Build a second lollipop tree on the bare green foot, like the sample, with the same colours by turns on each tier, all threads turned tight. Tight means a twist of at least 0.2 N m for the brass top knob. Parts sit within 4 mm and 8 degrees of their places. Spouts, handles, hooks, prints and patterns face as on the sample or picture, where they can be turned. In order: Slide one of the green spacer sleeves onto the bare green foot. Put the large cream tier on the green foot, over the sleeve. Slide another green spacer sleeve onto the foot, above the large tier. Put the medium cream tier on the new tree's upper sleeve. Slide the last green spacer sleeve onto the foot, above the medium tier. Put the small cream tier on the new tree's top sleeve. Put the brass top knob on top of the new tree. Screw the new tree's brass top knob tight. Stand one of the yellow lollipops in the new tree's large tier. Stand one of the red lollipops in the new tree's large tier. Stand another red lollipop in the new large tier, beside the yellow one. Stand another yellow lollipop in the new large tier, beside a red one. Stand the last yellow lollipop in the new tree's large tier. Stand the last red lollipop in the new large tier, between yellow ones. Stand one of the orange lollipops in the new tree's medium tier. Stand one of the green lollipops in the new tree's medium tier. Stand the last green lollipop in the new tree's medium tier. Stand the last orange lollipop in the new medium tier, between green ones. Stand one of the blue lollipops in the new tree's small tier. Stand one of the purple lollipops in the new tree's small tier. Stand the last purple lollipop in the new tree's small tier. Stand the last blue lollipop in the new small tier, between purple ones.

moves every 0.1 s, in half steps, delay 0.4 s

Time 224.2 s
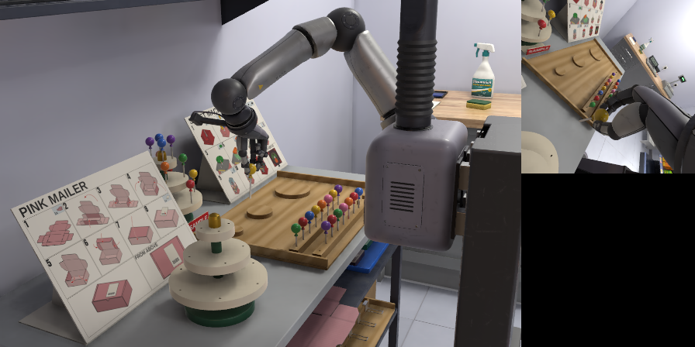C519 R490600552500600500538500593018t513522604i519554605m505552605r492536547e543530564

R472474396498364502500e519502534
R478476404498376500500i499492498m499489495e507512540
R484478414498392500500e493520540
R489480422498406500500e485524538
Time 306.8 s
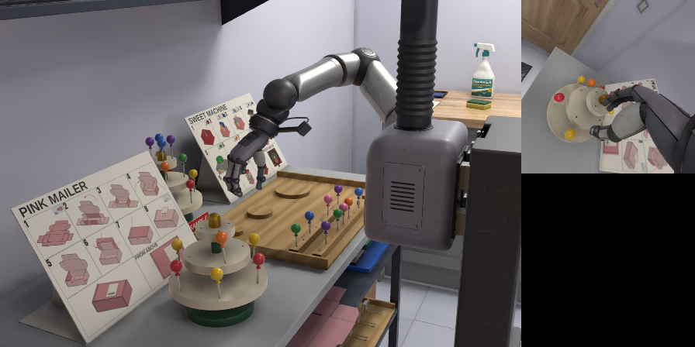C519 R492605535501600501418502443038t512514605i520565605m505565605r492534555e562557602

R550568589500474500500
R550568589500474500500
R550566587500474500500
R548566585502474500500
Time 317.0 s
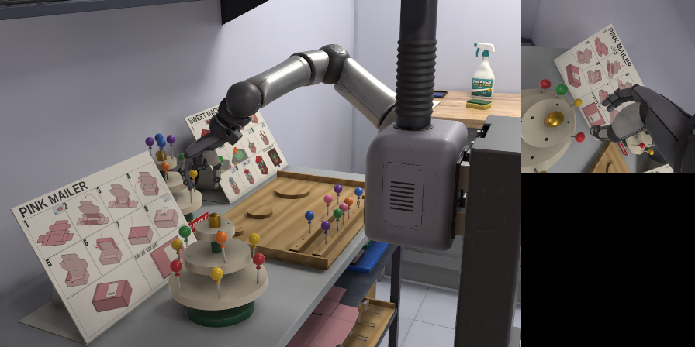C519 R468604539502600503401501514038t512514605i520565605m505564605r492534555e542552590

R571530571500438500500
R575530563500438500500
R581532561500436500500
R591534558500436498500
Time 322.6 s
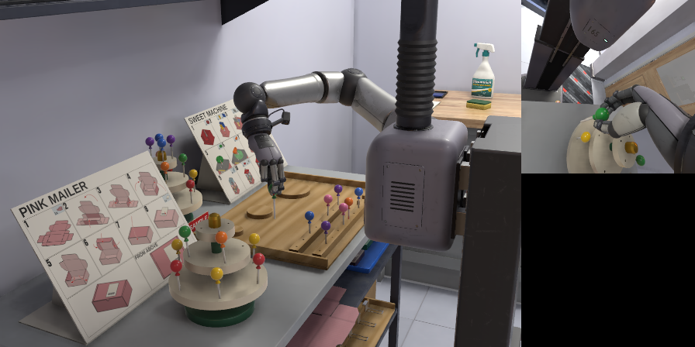C519 R501608540500600501534501406018t512525604i520556605m505554605r492536547e550567602

hold
hold
hold
R504516498498500506500
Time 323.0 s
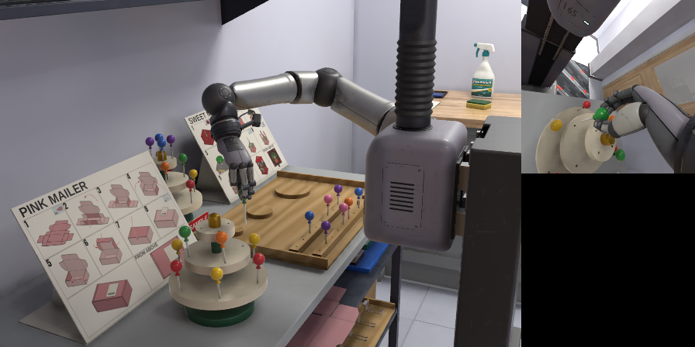C519 R487607530500600500536500407018t512525604i520556605m505554605r492536547e537565593

R506532498496500510500
R506542498
R504538498
R502530496500500502500
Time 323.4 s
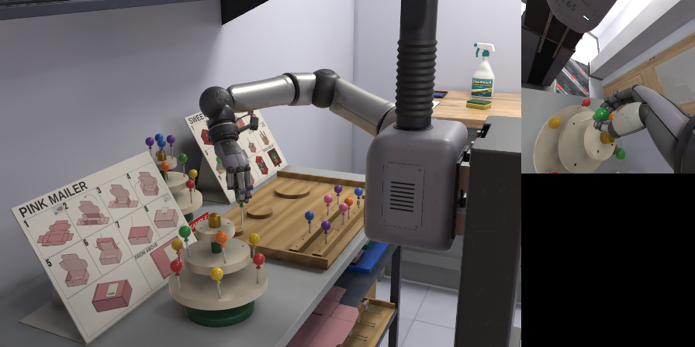C519 R486608530500600500536500407018t512525604i520556605m505554605r492536547e536566592

R500520496
hold
R500504498
hold
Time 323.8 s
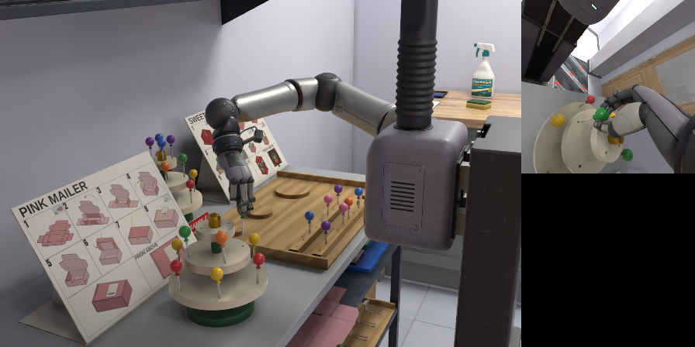C519 R487615530495600499536500407018t512525604i520556605m505554605r492536547e537568594

hold
hold
hold
R502500498
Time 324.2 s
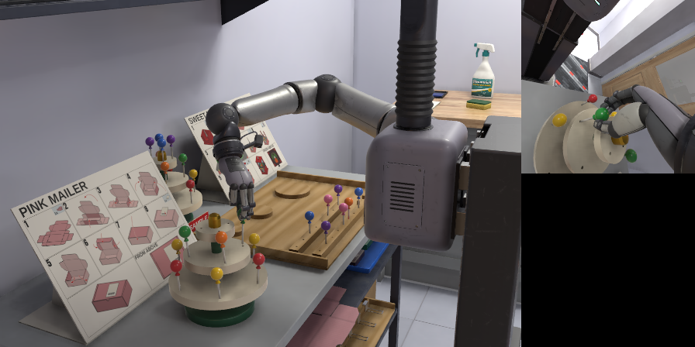C519 R487617530495600499536501407018t512525604i520556605m505554605r492536547e537569594

R502504498
R502508498
R500508498
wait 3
R500506496e496512500
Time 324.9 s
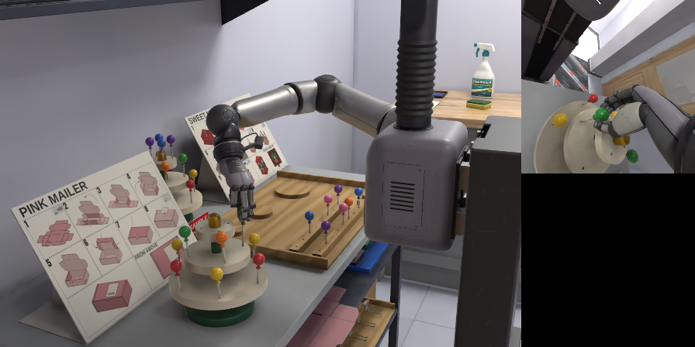C519 R487618530495600499536501407018t512525604i520556605m505554605r492536547e537570595

R500514496
R500516498
R500510498
R502504498
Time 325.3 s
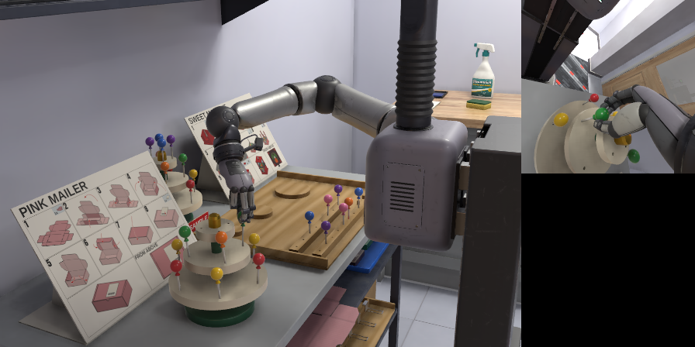C519 R487619530495600499536501407018t512525604i520556605m505554605r492536547e537570594

hold
hold
R500500498
hold
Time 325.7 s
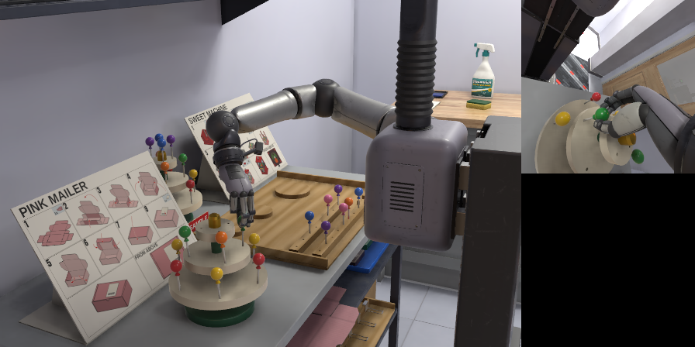C519 R487621530495600499536501407018t512525604i520556605m505554605r492536547e537572595

Rt501514496i500493498m499493497
Rt500505499i500498499m500497499
R500498498t500499500i500501500m500501500
R500496498t500498500i499502500m501502500
R500492498t500497500i499503500m500503500
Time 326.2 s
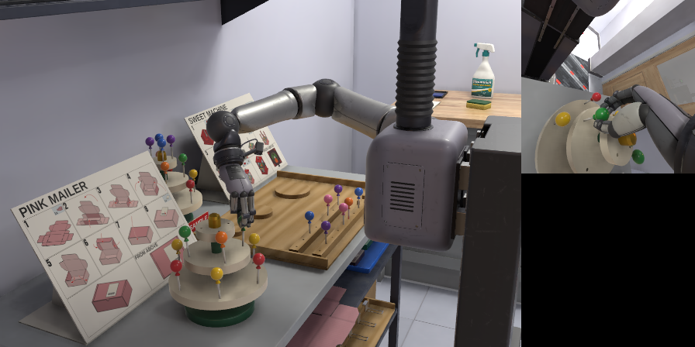C519 R487621530495600499536501407018t512525604i520556605m505554605r492536547e537572595

R502474498t500496500i500504500m500504500
R502454500500504500500t500492500i500508500m500508500r500499504
R508448516500520500500i500505500r500498505
R519456538500538500500i500503500r500498505
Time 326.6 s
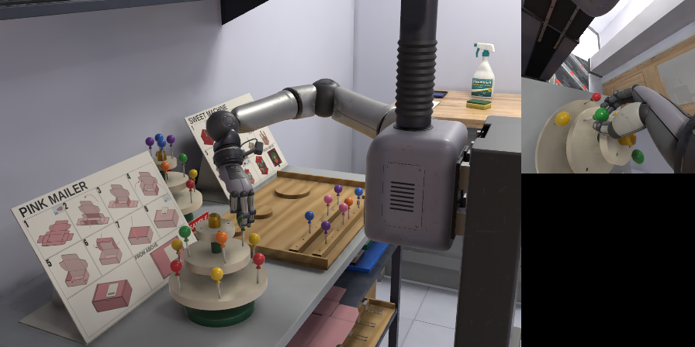C519 R487621530495600499536501407022t512522605i520558605m505556605r492536547e537572595

R533482569500550500500r500499504
R546506593498556498500r500500503
R552520607498558498500e629524558
R552526609498558498500
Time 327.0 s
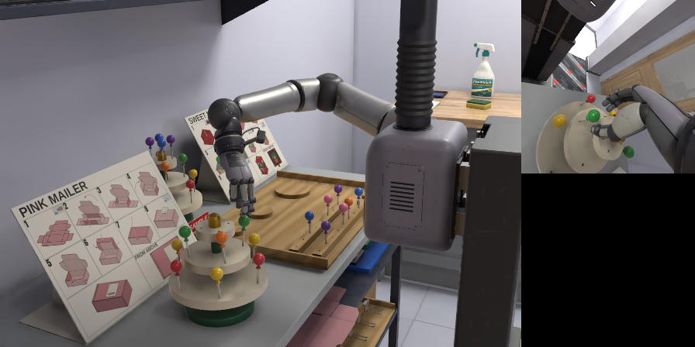C519 R487615530495600499532501405035t512516605i520564605m505563605r492534550e539569595

R552526609500558498500r500500501
R550526607500558498500
R550526609500560498500
R550526609498560498500
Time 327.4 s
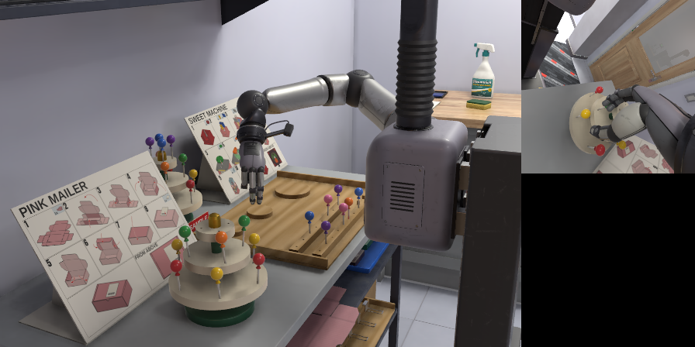C519 R495615549495600500494499400038t512514605i520564605m505565605r492534555e558569605

R550526609500558498500
R550526609500558498500
R552526605500560498500
R552526601500560498500
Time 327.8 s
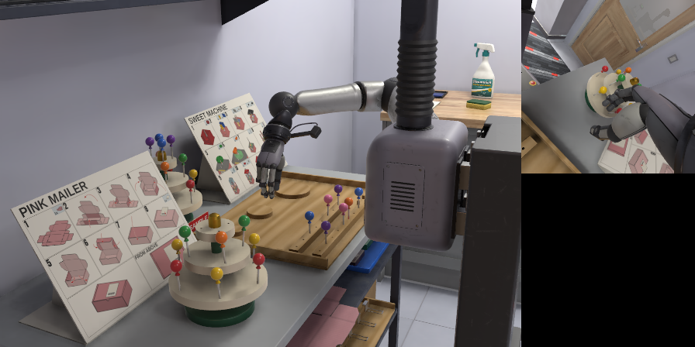C519 R505620569496600500458499409038t512514605i520564605m505565605r492534555e582575610

R556524591500560498500
R560522583500558498500
R569522579500556498500e577534453
R581524577500552498500
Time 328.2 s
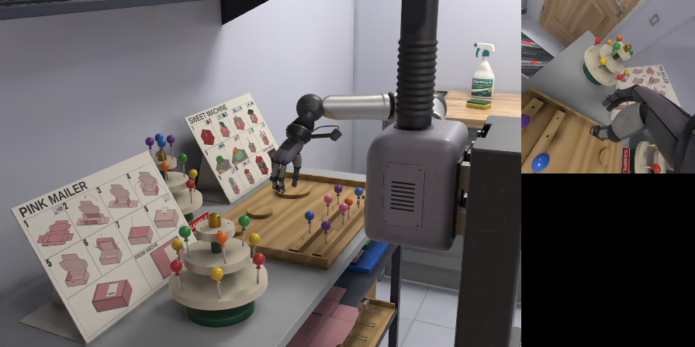C519 R513624586497600501431498428038t512514605i520564605m505565605r492534555e602583607

R595526570500552498500
R603524564500554498500
R607524558500558498500
R603524552500556498500
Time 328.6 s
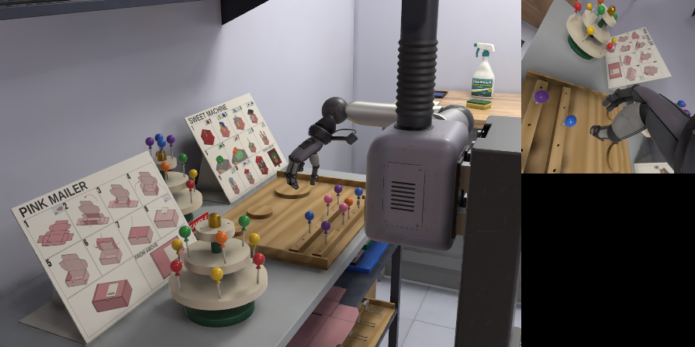C519 R526629604498600501408499461038t512514605i520564605m505565605r492534555e616591600

R585530542500548498500
R561534531500534498500
R534540517500520498500
R514542508500508500500
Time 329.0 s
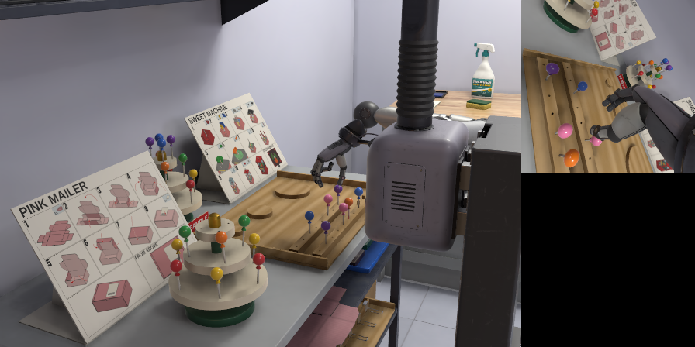C519 R545634617499600501400499495038t512514605i520564605m505565605r492534555e631597587

R504532502
hold
hold
hold
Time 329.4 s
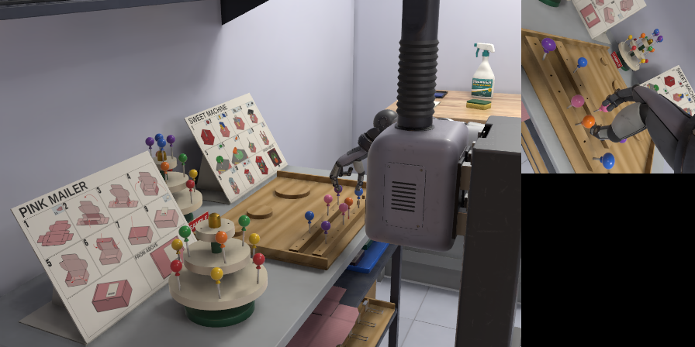C519 R555639622500600500401500515038t512514605i520564605m505565605r492534555e638599577

hold
hold
R496498498
R494498498
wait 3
R502520498t500505500i500497500m500496500
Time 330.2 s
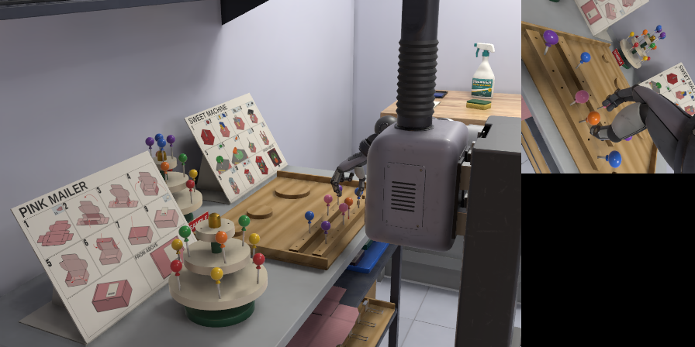C519 R556643622500600500401500516038t512514605i520564605m505565605r492534555e638599576

R504540498i500496500m500495500
R504538498t500506500i500496500m500495500
Rt500505500i500496500m500495500
Rt500505500i500496500m500495500
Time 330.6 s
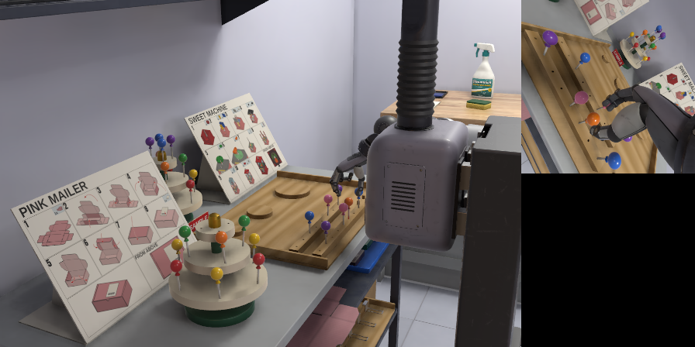C519 R555643622500600500401500516038t512514605i520564605m505565605r492534555e638599576

Rt500505500i500496500m500495500
Rt500505500i500496500m500495500
Rt500500499i500496501m500499500
Rt500503499i500501500m500499499
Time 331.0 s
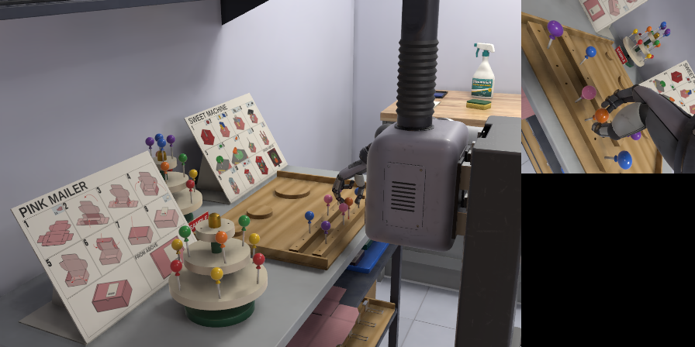C519 R556649622500600500401500515027t512520605i520560605m505559605r492534555e638600576

R498496500t501511497i500498499m500496498r500500499
R498474500t502518495i499494498m500492497r500500497
R496450500t502521493i499491497m499490496
R496428498i499490497m499489496e498500502
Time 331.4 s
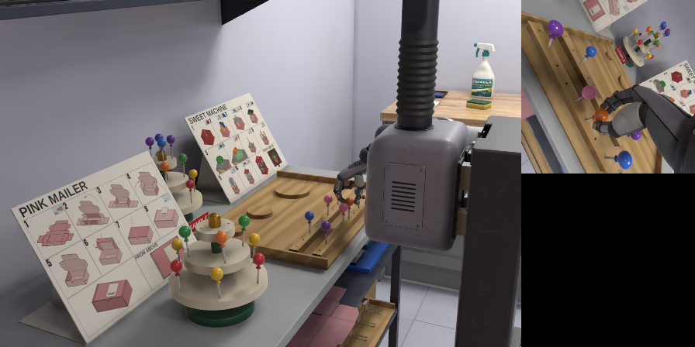C519 R556649622500600500401500516021t512522605i520556606m505555606r492534555e638600576

R498414498500498500500r500500498
R498398498500494500500m500490496r500500498
R496384496500490498500r500500498
R486376486500488498500
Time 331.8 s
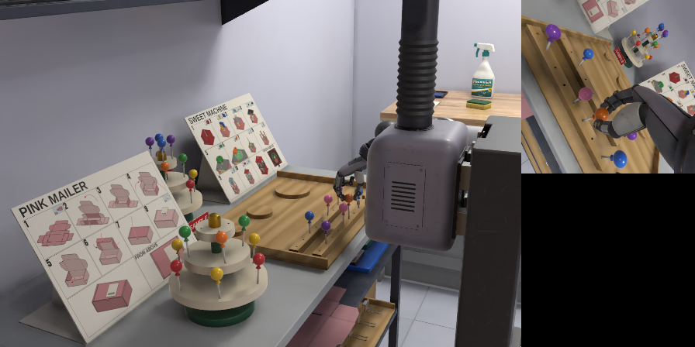C519 R556646622500600500401499516018t513525604i520556605m506555605r492534554e638599576

R474378474500486500500r500500498
R453394453500486500500
R435412435500484500500
R421430421498486500500r500501498
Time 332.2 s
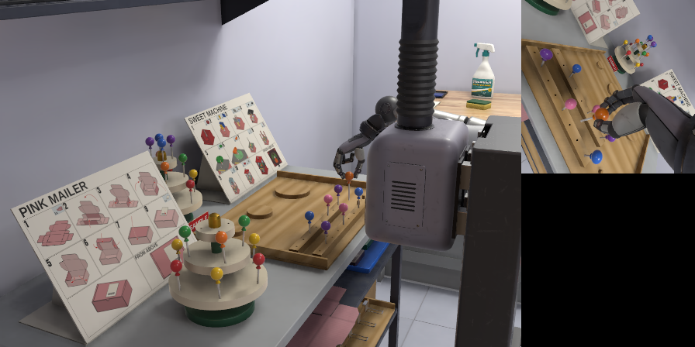C519 R556628622500600501401500512018t513525604i520556605m505555605r492534551e637598578

R414440414498486500500
R410450412500486500500
R408458410500486500500
R406468408500488500500r500501500
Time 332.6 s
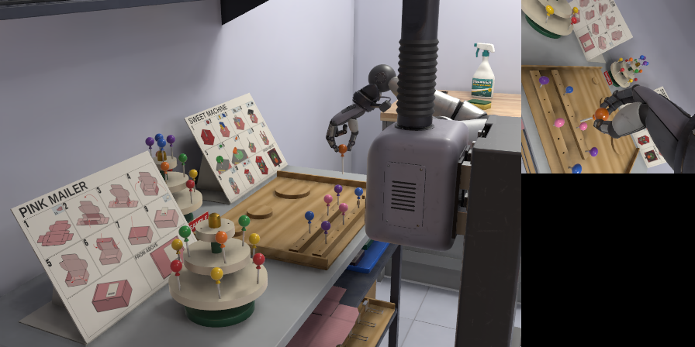C519 R549608615500600501400500504018t513525604i520556605m505555605r492534549e632594586

R406478406500488500500
R404490404500486502500
R404502404498484502500
R404512404498484500500
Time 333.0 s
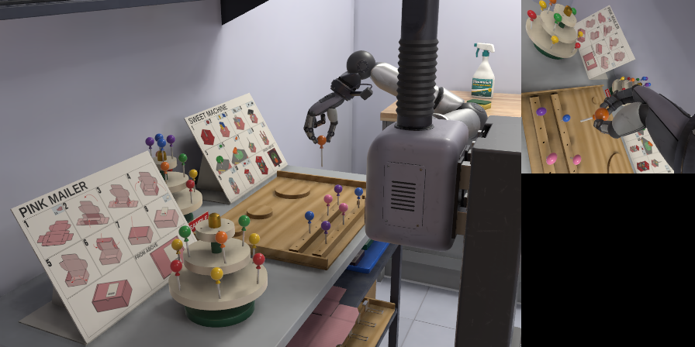C519 R533598600500600500400500495018t513525604i520556605m505555605r492535547e621588597

R406518406500486500500
R406522406500486500500
R406524406500486502500
R406524406500486502500e374478498
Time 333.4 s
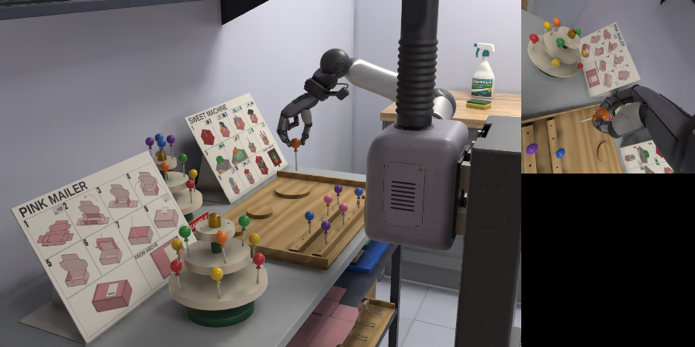C519 R516596583500600500401500486018t513525604i520556605m505555605r492535547e604581606

R408524406500488502500e372486488
R406524406500488502500
R408524406500488502500
R414522412500486500500
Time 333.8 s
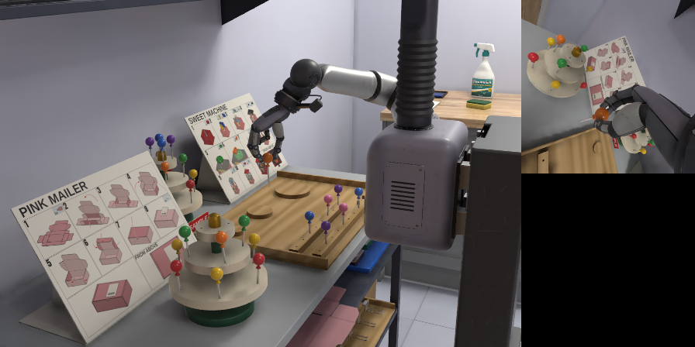C519 R499599566501600500403501477018t513525604i520556605m505555605r492536547e582574610

R425522421500488500500e403500460
R445526445500492502500
R467532467t501518494i498490497r500501499
R488524484
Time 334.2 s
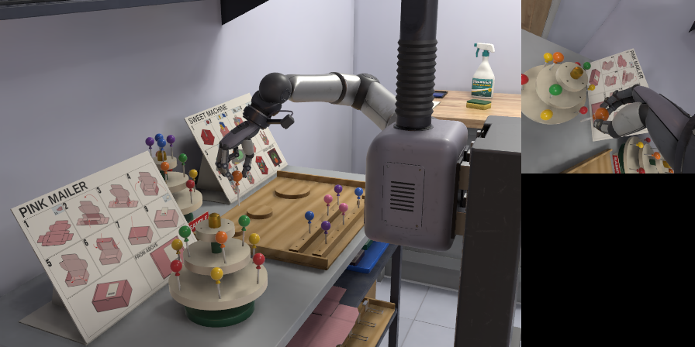C519 R482604549500600500405500470018t513525604i520556605m505555605r492536547e559571606

hold
hold
R500498498
hold
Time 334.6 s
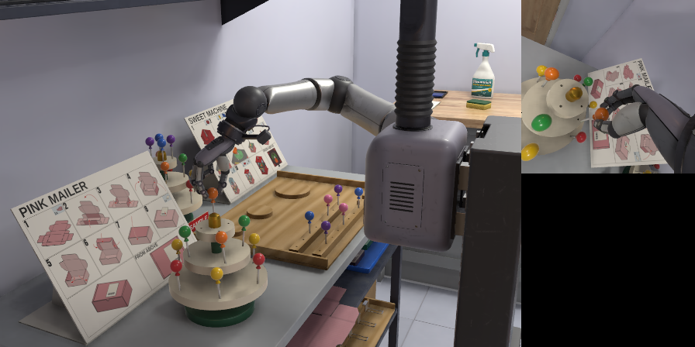C519 R471608538500600501407501464018t513525604i520556605m505555605r492536547e545572600

R498500500498500500500
R492510502494500498500
R486520506490500496500
R486526506492500496500
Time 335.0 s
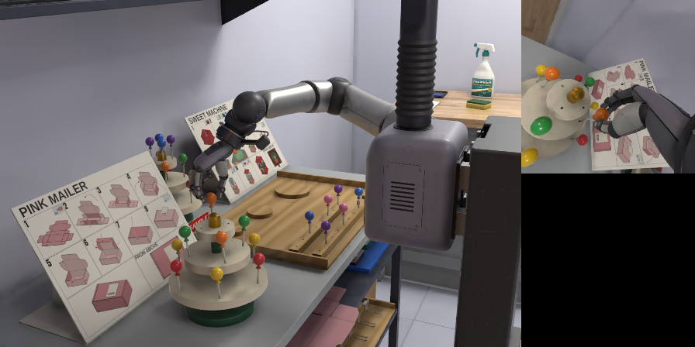C519 R470610537500600500407500464018t513525604i520556605m505555605r492536546e544572600

R488526504
R494520502
R496514500
R498508498
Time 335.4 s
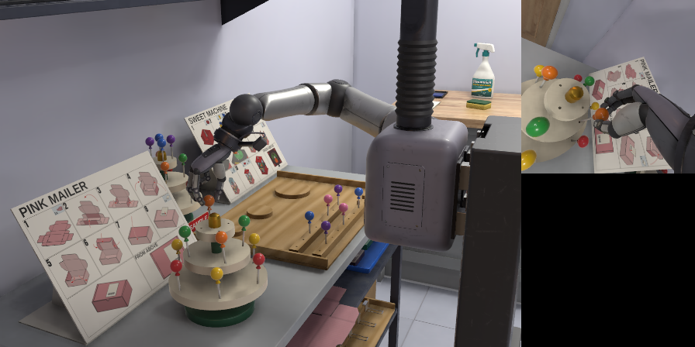C519 R469613538501600496407500464018t513525604i520556605m505555605r492536546e544574600

hold
hold
hold
hold
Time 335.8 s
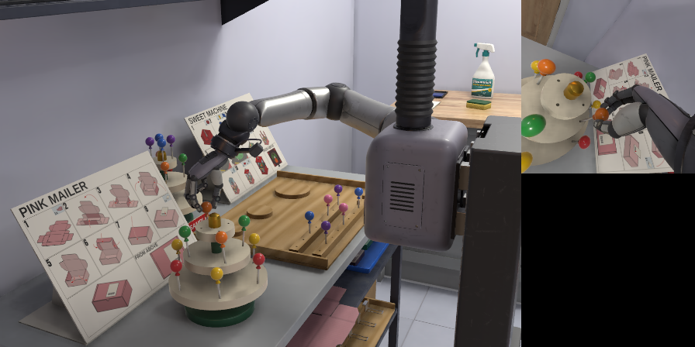C519 R468616539502600495407500464018t513525604i520556605m505555605r492536546e544575600

hold
R502498496
R504498496
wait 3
R498500498
R496502500
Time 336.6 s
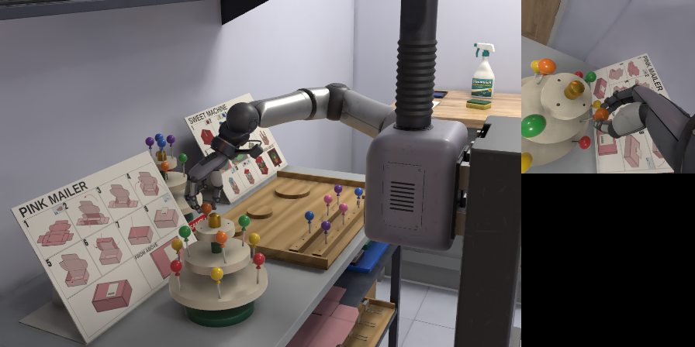C519 R468617539502600495407500464018t513525604i520556605m505555605r492536546e544576600

hold
R498504498
R500506498
R500508498
R500506498
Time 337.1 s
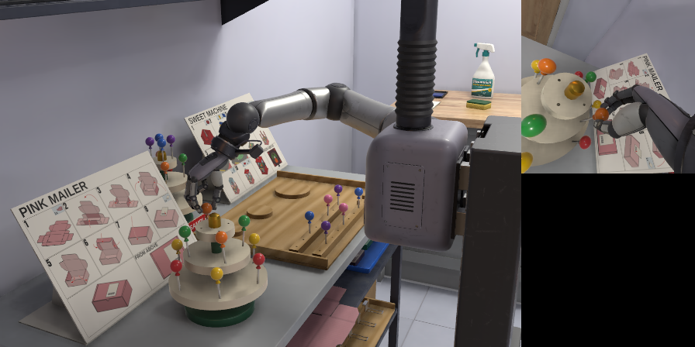C519 R468617539502600495407500464018t513525604i520556605m505555605r492536546e544576600

hold
hold
hold
R502508496t500518494
